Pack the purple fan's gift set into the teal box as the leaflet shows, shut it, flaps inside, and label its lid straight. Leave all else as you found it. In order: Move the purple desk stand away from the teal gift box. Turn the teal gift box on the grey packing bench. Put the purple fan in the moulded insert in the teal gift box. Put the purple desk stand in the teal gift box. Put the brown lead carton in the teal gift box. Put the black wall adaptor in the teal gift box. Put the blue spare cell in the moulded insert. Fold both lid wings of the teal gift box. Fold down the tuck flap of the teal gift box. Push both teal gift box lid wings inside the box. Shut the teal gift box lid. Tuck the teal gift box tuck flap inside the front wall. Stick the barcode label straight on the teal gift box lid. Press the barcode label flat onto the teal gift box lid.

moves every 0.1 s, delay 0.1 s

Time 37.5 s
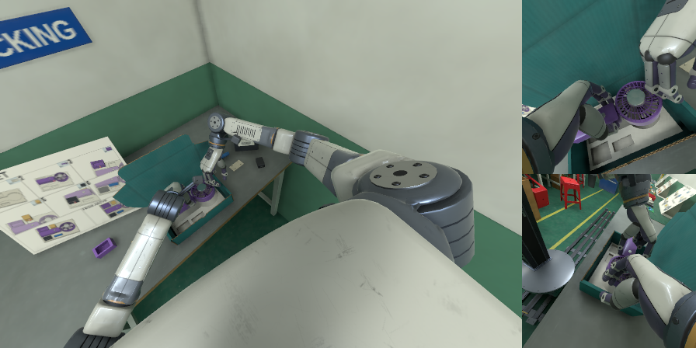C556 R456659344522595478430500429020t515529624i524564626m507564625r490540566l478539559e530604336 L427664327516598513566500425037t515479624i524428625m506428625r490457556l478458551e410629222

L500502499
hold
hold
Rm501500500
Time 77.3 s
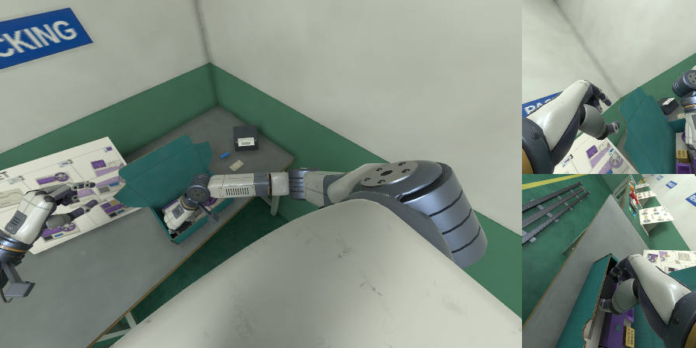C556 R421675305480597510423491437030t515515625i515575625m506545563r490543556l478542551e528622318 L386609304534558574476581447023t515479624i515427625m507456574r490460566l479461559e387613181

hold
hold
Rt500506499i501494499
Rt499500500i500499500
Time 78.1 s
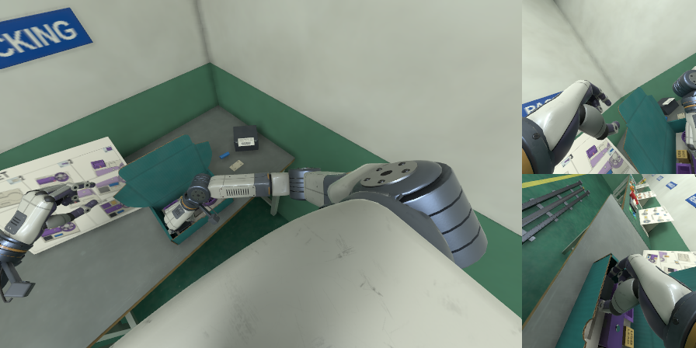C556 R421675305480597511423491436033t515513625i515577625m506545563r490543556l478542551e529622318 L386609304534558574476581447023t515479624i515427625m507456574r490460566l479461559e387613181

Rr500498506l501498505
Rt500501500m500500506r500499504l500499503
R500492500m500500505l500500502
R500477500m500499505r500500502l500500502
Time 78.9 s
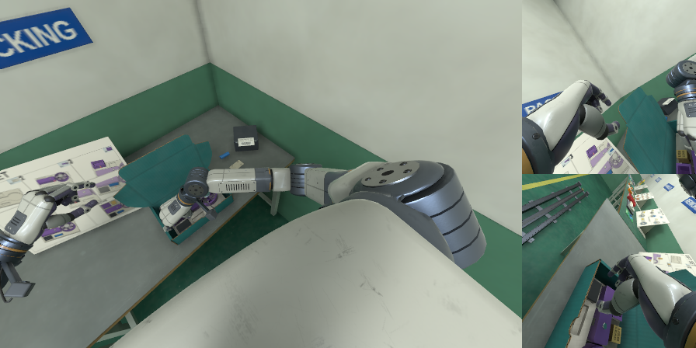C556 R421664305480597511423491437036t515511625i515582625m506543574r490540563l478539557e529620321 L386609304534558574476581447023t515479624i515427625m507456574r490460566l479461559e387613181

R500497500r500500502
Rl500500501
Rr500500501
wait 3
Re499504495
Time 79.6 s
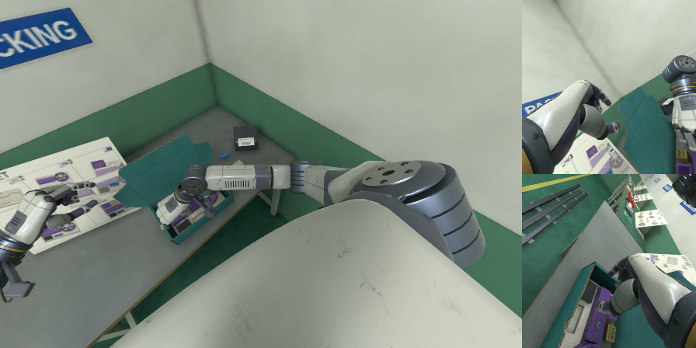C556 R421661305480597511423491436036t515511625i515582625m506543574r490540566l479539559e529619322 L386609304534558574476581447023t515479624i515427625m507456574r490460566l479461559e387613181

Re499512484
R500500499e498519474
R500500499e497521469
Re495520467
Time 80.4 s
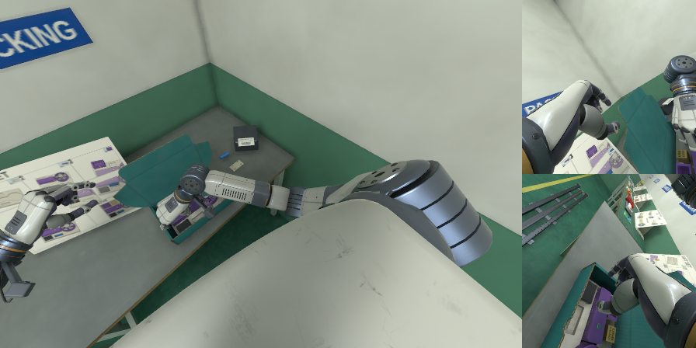C556 R421661305480597510423491436036t515511625i515582625m506543574r490540566l479539559e526630305 L386609304534558574476581447023t515479624i515427625m507456574r490460566l479461559e387613181

hold
R510498513501500501500t500498500i500502500
R522497526502500502500
R534496539503501503500
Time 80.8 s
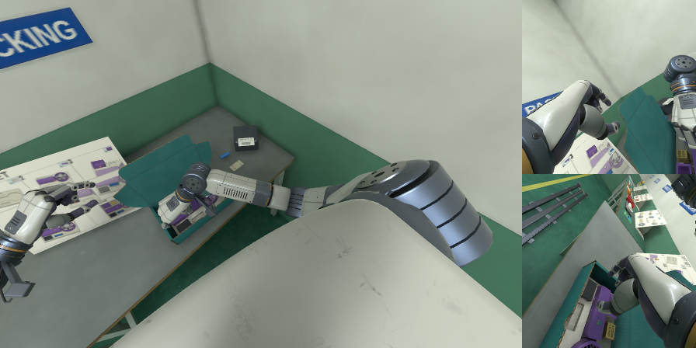C556 R424661308479597511423491436038t515510625i515583625m506543574r490540566l479539559e527630305 L386609304534558574476582447023t515479624i515427625m507456574r490460566l479461559e388613181

R538496544503500503500
R541495547503500503500
R540495548503500504500e537490513
R538496548504501504500e535490510
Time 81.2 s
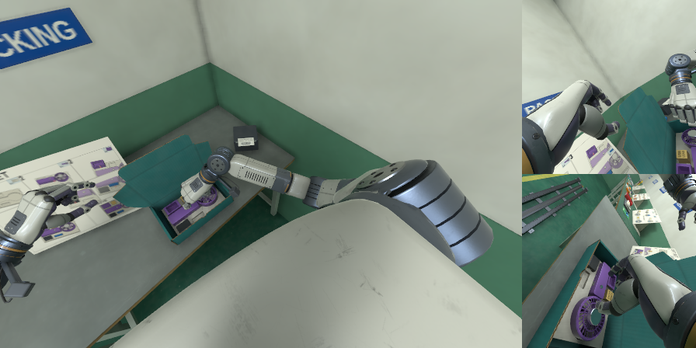C556 R438659324475596516424491436039t515509625i515584625m506543574r490540566l479539559e541627311 L386609304534558574476581447023t515479624i515427625m507456574r490460566l479461559e387613181

R536498549505501504500e531489509
R533501551506501504500
R529505555508501505500
R522508557511502507500
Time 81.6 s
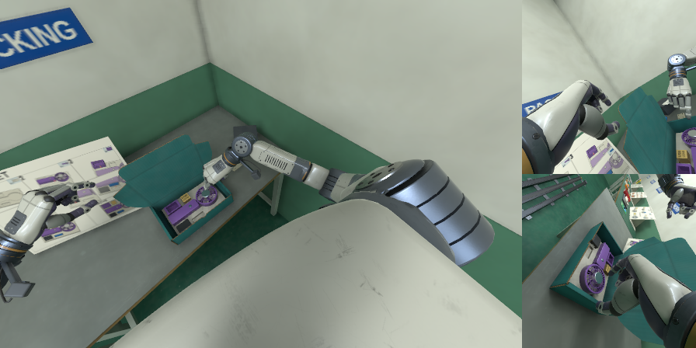C556 R451658341471593521423490436039t515509625i515584625m506543574r490540566l479539559e554623315 L386609304534558574476582447023t515479624i515427625m507456574r490460566l479461559e387613181

R516512557513503507500
R509516557515504508500
R503519556517504508500
R497522554518504509500
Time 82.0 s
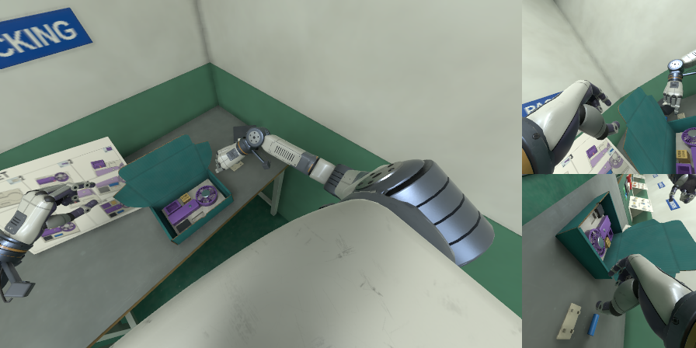C556 R458663367462584540422494438039t515509625i515584625m506543574r490540566l479539559e558621316 L386609304534558574476581447023t515479624i515427625m507456574r490460566l479461559e387613181

R493522551518504508500
R492520541515504507500
R493515530512503505500
R496508516507502503500
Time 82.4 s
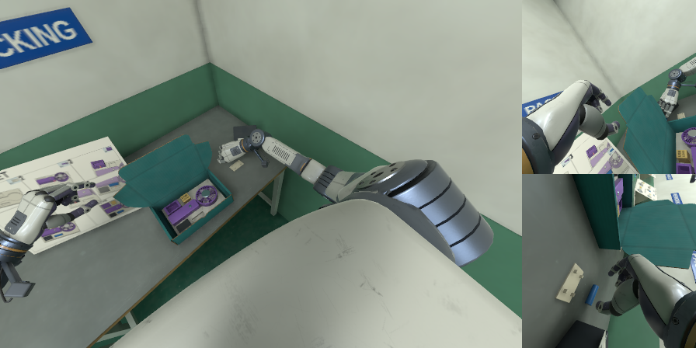C556 R456670386457569558419499441039t515509625i515584625m506543574r490540566l479539559e551623316 L386609304534558574476581447023t515479624i515427625m507456574r490460566l479461559e387613181

R498503506
hold
hold
hold
hold
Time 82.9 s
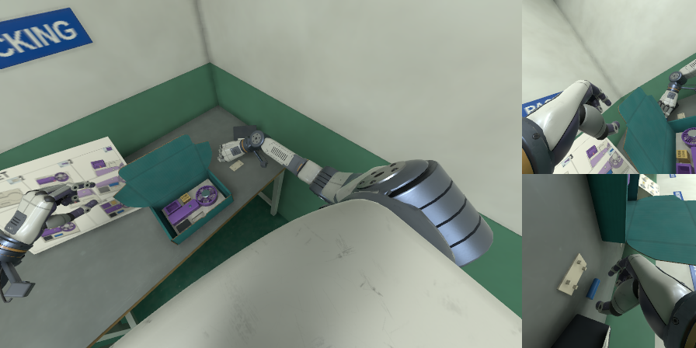C556 R455672389457566562418500442039t515509625i515584625m506543574r490540566l479539559e548624316 L386609304534558574476581447023t515479624i515427625m507456574r490460566l479461559e387613181

hold
R497506503
R495512507500499500500
R493516509
R494514509
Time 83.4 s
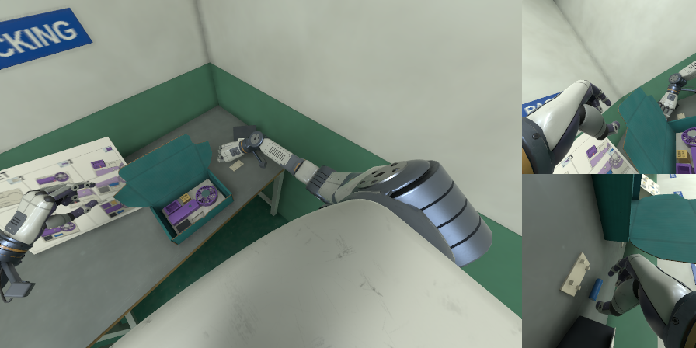C556 R454674391456566561419500442039t515509625i515584625m506543574r490540566l479539559e545624317 L386609304534558574476581447023t515479624i515427625m507456574r490460566l479461559e387613181

R494514507
R496511507
R497507503
R499502502
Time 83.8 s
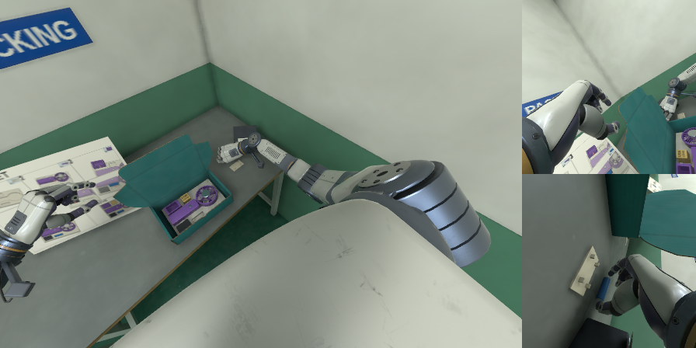C556 R452679394456566561419500442039t515509625i515584625m506543574r490540566l479539559e538623318 L386609304534558574476581447023t515479624i515427625m507456574r490460566l479461559e387613181

R500501500
hold
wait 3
Rt500511500i500489500
Rt500504500i500496500
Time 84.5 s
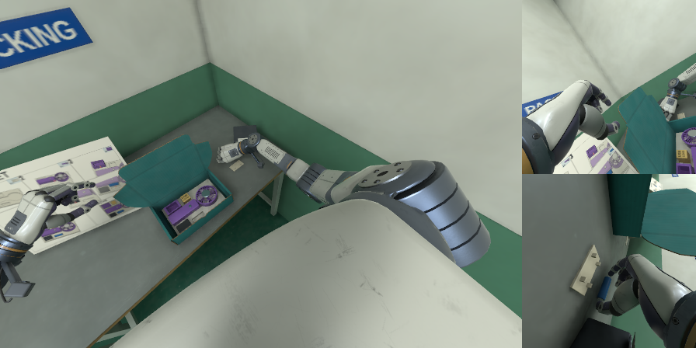C556 R452680394456566561419500442039t515510625i515584625m506543574r490540566l479539559e538623318 L386609304534558574476581447023t515479624i515427625m507456574r490460566l479461559e387613181

Rt500503500i500497500
Ri500498500
Rt500505499i500493499m500500499r500500499l500500499
Rt501510499i501489499m500500497r500500497l501500497
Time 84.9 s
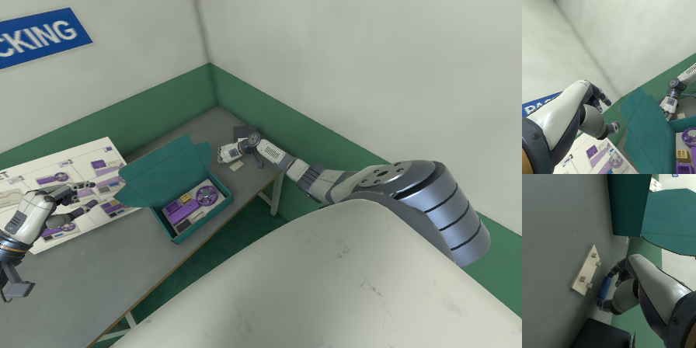C556 R452680394456566561419500442031t515514625i515578626m506543574r490540566l479539559e538623318 L386609304534558574476581447023t515479624i515427625m507456574r490460566l479461559e387613181

R500492499t501511498i501489498
R501478498t500512498i501488498m500500497r500500497l501501497
R504466491499499501500i501488498m500500497r500500497l501500497
R508461480498498501500t500512499m500500497l500500498
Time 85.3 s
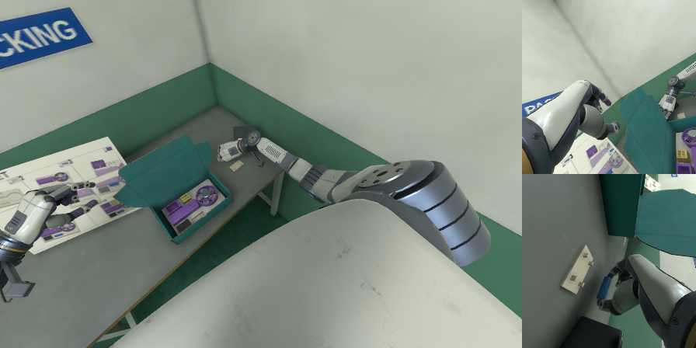C556 R452675393456566561419500442029t515516624i515576625m506543570r490540562l479540556e540623318 L386609304534558574476581447023t515479624i515427625m507456574r490460566l479461559e387613181

R513466466497497501500t501512499m500500497r500500497l500500498
R517472455497496501500
R517479448495495501500m500500497r500501497l500501498
R512483444493494500500
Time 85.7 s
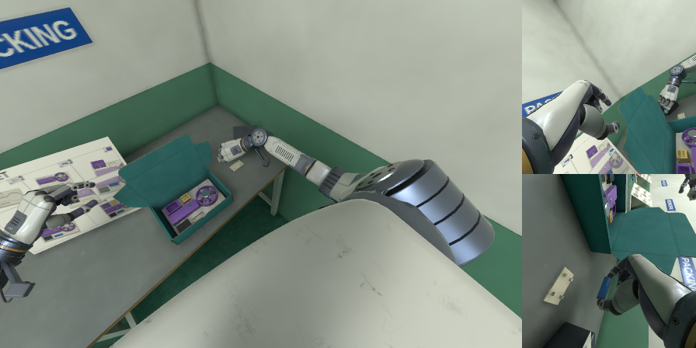C556 R457662379453567557421497438029t515516624i515576625m506543567r490540559l479540553e555623315 L386609304534558574476582447023t515479624i515427625m507456574r490460566l479461559e387613181

R504486444491495497500m500500497l500501498
R494489443488495495500m500501498r500501498
R485491443486495493500
R478494446484496492500
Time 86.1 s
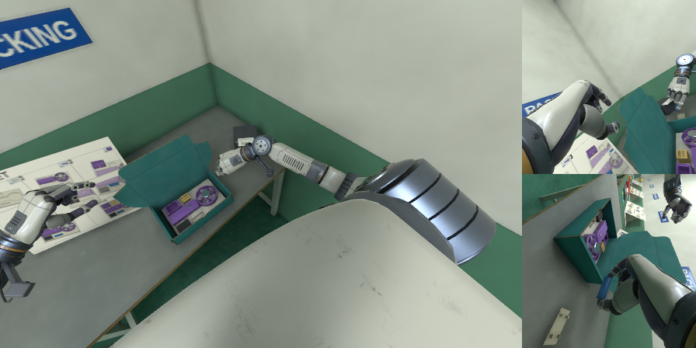C556 R457657356452576544425492434029t515516624i515576625m506544564r490542557l478541551e565623310 L386609304534558574476581447023t515479624i515427625m507456574r490460566l479461559e387613181

R472496448483496490500m500501499r499502499l500501500
R469498450482497489500
R467499450482497489500e460509501
R467499451482497489500e457509498
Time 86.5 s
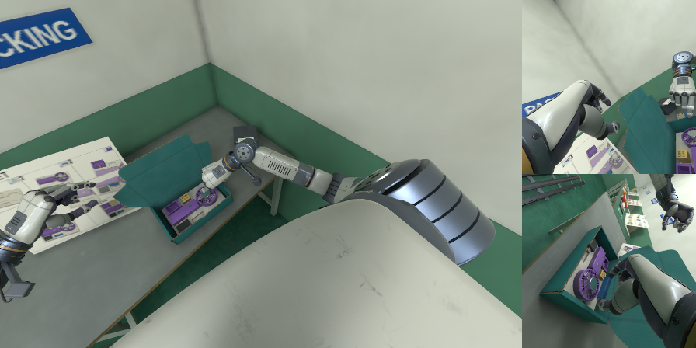C556 R447656335462589523427486433030t515516624i515576625m506545563r490543556l478542551e557625311 L386609304534558574476581447023t515479624i515427625m507456574r490460566l479461559e387613181

R469505455483497490500
R473514461485497491500
R481524473490498494500
R489528485495499497500
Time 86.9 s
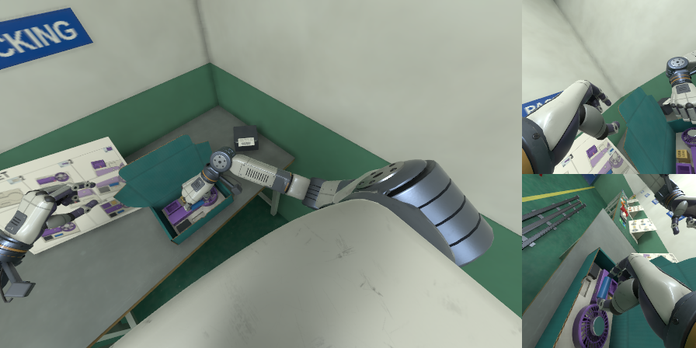C556 R436660318474596502427481434030t515516624i515576625m506545563r490543556l478542551e541628310 L386609304534558574476581447023t515479624i515427625m507456574r490460566l479461559e387613181

R496523494498500499500
R500513498
hold
hold
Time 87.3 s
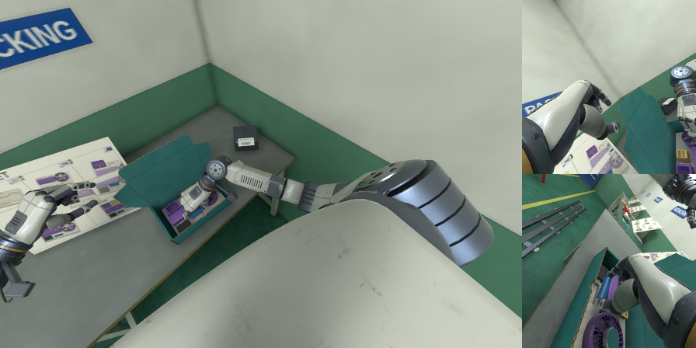C556 R434668315475597499427480434030t515516624i515576625m506545563r490543556l478542551e537630308 L386609304534558574476581447023t515479624i515427625m507456574r490460566l479461559e387613181

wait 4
R500507501
R500513501
R500516500499500501500
R500513500
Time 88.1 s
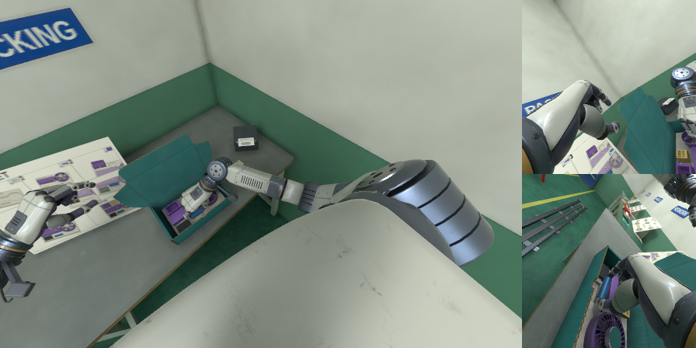C556 R434670315475597499427480434030t515516624i515576625m506545563r490543556l478542551e537630307 L386609304534558574476581447023t515479624i515427625m507456574r490460566l479461559e387613181

R500509500
R500506501
R501504501
R502503501501500499500
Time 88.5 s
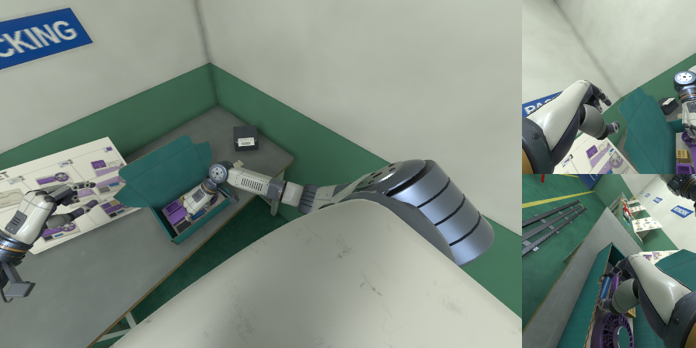C556 R434674315474597498428479434030t515516624i515576625m506545563r490543556l478542551e537630306 L386609304534558574476581447023t515479624i515427625m507456574r490460566l479461559e387613181

R501502501502500498500
R500501500503500497500
hold
Rt499512498
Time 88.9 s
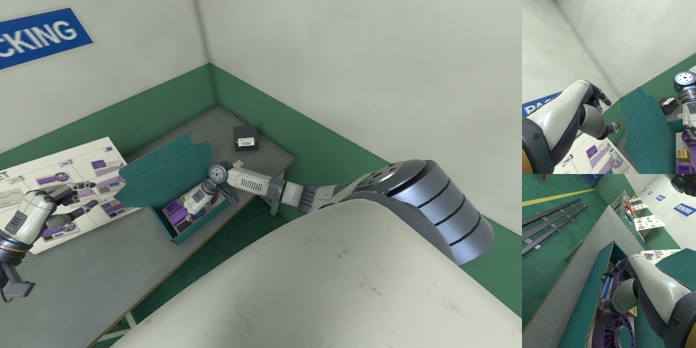C556 R434675316476597500427482434029t515516624i515576625m506545563r490543556l478542551e537630307 L386609304534558574476581447023t515479624i515427625m507456574r490460566l479461559e387613181

R500500500
hold
hold
Rt501506499i501494499
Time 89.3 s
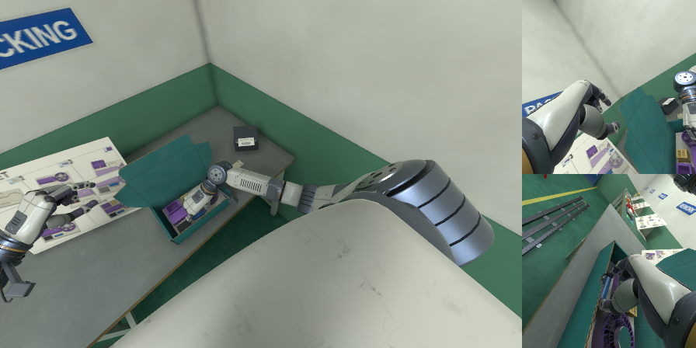C556 R434675316477597501427483434029t514516624i515576625m506545563r490543556l478542551e537630307 L386609304534558574476581447023t515479624i515427625m507456574r490460566l479461559e387613181

Rt501500500i500500501
Rt500498500i500502500
Rt500496500i500504500
Rt500496500
